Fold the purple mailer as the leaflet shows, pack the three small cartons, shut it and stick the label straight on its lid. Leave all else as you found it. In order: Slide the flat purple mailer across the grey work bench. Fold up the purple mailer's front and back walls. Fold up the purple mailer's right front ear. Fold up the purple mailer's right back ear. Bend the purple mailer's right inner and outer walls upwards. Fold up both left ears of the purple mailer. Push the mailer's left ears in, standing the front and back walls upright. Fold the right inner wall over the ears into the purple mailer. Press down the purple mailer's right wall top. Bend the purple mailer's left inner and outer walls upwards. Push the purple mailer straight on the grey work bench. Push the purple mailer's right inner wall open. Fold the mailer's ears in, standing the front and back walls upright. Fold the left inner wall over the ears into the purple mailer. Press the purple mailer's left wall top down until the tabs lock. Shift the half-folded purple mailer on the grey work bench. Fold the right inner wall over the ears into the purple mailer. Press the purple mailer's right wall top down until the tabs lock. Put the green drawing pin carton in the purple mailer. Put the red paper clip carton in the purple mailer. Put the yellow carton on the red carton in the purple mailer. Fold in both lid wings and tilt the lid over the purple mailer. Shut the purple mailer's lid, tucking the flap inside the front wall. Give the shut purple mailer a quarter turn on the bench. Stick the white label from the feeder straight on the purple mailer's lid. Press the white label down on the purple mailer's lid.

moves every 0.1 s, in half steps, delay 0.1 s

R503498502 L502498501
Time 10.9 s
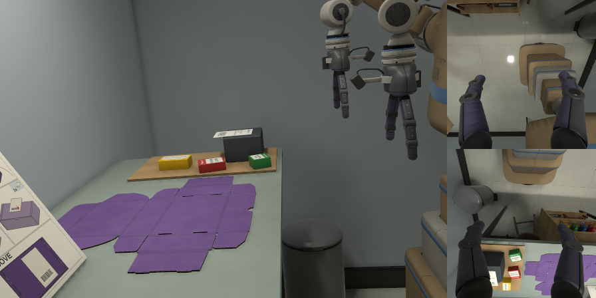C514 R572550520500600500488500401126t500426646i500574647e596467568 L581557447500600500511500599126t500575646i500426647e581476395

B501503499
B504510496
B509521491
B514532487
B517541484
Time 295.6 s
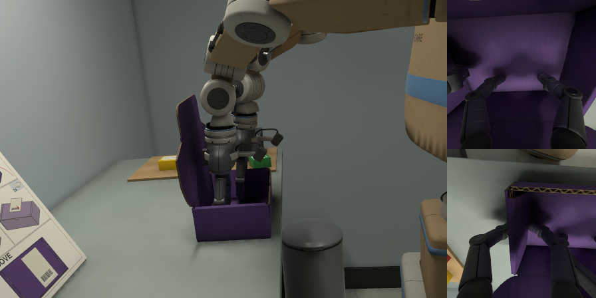C514 R502583476486599504489503401024t500479645i500519646e551493502 L493584446493600501488501401056t500536646i500464647e516490400

hold
Lt500502500
hold
R502498501t500506498i500495498
R502498504497500501500t500510497i500490497e500494507 Li500494501
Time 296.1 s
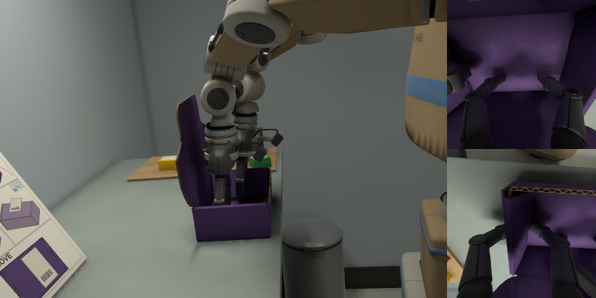C514 R502583475486599504489502401026t500478646i500521646e551493502 L493584446493600502488501401056t500537646i500464647e516490400

R504496505t500514495i500484494
R504496505497500501500i500484495
R503496502t500513496
R502494501t500512496i500492498 L503512495499498502500
Rt500512496
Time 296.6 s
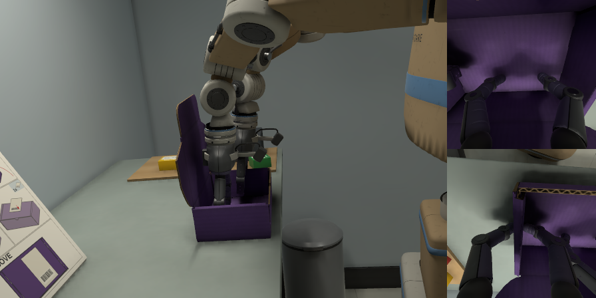C514 R502583477486599502489501401007t500485644i500509643e551492505 L493584446494600502488501401056t500537646i500464646e516490400

R501494498t500512496i500493498
R503494499i500492497
R503494499t500512495i500491497
R503494499i500490496
R502494501i500489496 Lt500502501
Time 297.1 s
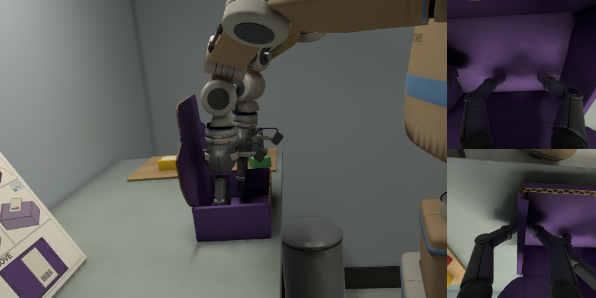C514 R502583478486599502489501401004t500488644i500509644e552492506 L493584446493600502488501401056t500536646i500464646e516490399

Rt500512495
hold
Ri500488495 L504512498i500495502
R501494498
Lt500502501
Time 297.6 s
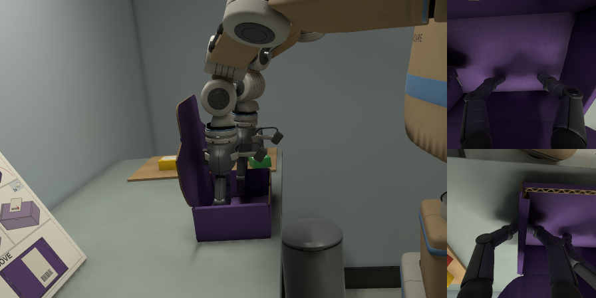C514 R502583478486599502489500401004t500489645i500510645e552492506 L493584446493600501488500401056t500536646i500464646e516490400

L502502497
L501488498t500498501i500499502
L507460500t500492498i500512498
L514430500t500480495i500530492e503448495
L521414497501496498500t500470490i500544482
L521412497504492493500t500505501i500494501
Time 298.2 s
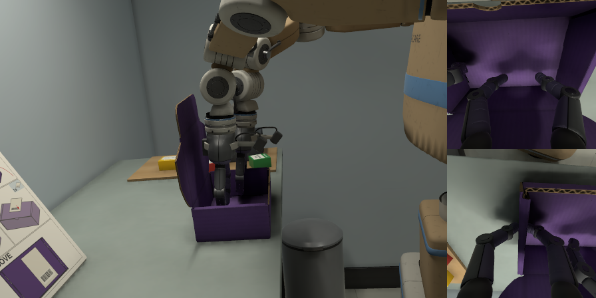C514 R502582478486599502489500401004t500489645i500510645e552492506 L493577446493600501488501401039t500529645i500473646e516485399

L519428496512482482500
L516448494520470473500i500472509
L514470493525462466500
L513484492526458464500
L510492492527458465500
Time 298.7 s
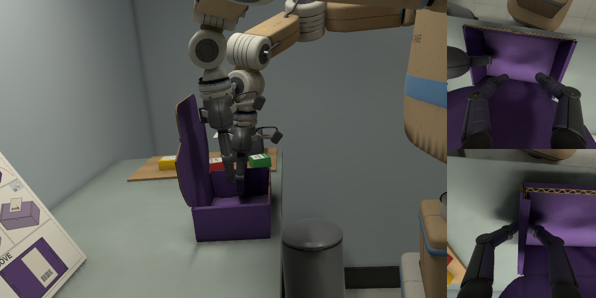C514 R502582478486599502489501401004t500489645i500510645e552492506 L498560446510598517513515402049t500533646i500468647e511479383

L510494492528458464500
L510498495528460464500
L508500498527460465500
L508502503527460465500
L508502505527460465500
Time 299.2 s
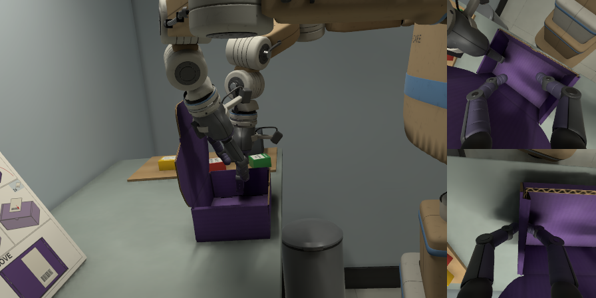C514 R502582478486599502489501401004t500489645i500510645e552492506 L500560446526586544551527418050t500534646i500467647e506490366

L506506509527460465500
L506508513527460465500
L505510515529460466500e518570447
L505510518529458466500
L506512520529458466500
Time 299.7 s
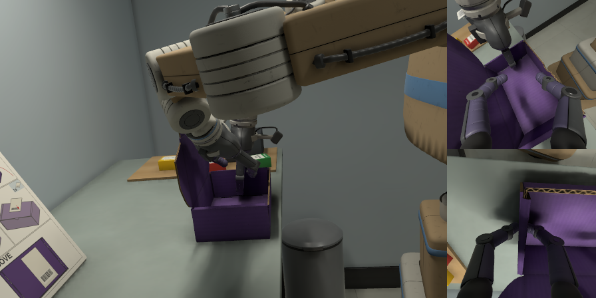C514 R502582478486599502489501401004t500489645i500510645e552492506 L501561449528563572583522449050t500534646i500467647e508508349

L505512525529460466500
L506514530527462470500
L508512536522468474500
L509512551516478482500
L511510564508488491500
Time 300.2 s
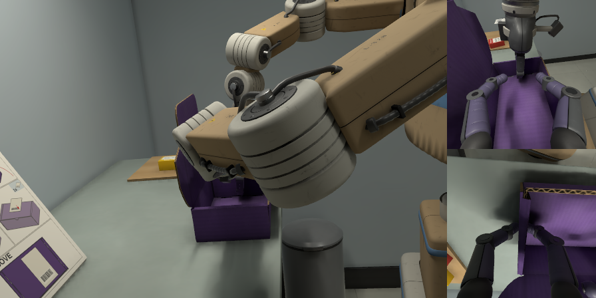C514 R502582478486599502489501401004t500489645i500510645e552492506 L501564456514538591599503483050t500534646i500467647e516526342

L510510566
L508506558
L506504549
L507504545
L506502530
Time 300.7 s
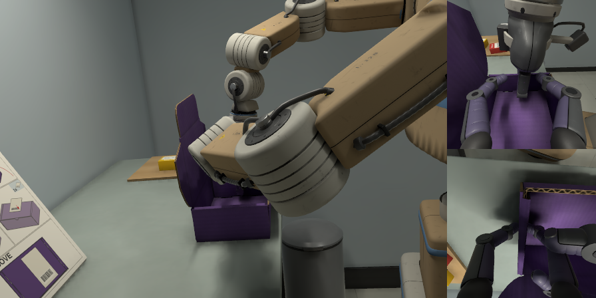C514 R502582478486599502489501401004t500489645i500510645e552492506 L503567471511534593599500488050t500534646i500467647e517532355

Rt500512494i500488496
hold
hold
L502506501
L502514504502500501500
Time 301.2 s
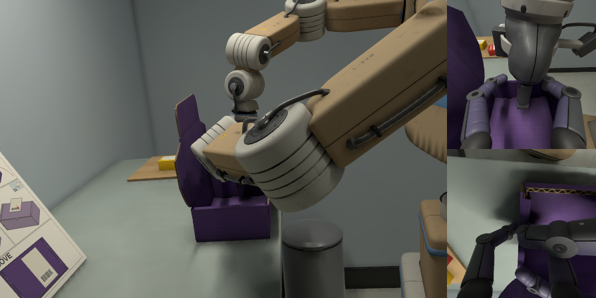C514 R502582478486599502489501401004t500490645i500510645e552492506 L503567475511534593599500488050t500534646i500467647e517533358

L502518504
Rt500513494i500487494 L503518499e500500507
L502524497
L503528495i500499500
L503528495
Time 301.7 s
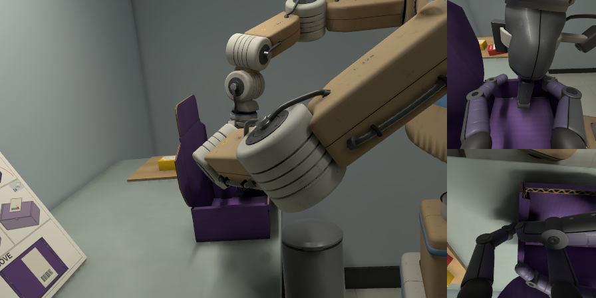C514 R502583478486599502488501401004t500490645i500510646e552492506 L503569475511532594599501488050t500534646i500468647e517533359

hold
hold
Lt500499501
R503494499 Li500498501
Rt500510496i500488495
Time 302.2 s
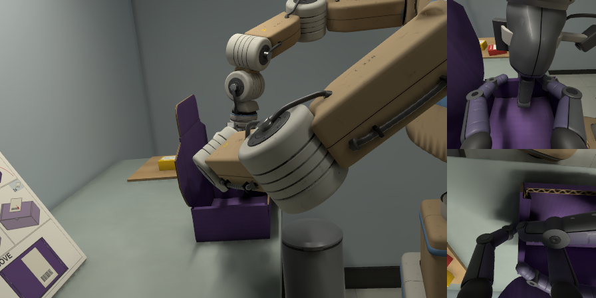C514 R502583478486599502488501401004t500490645i500511646e552492506 L503570475511531594599500488050t500534646i500468646e518533359

Rt500504498i500495498 L505528496i500497501
Rt500499500i500501500 L503530495
Rt500497500i500503500 L503532495i500497500
Rt500496500i500505500 L503534495t500499500
Ri500504500 L503536495
